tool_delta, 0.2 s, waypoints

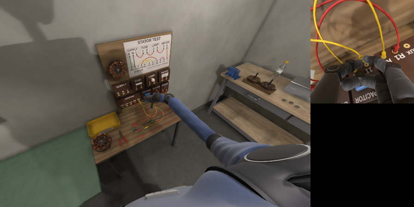R -79 801 823, -36 71 60, -92 -36 -13, 0, tips 0 -10 172, 15 10 173, -15 -25 120. Base. Head -20 45. Camera 931, 0 71 70, 100 0 0

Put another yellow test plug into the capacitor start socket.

R484506513500500500501t500517488i500481490m500500500 B500500500 E503499
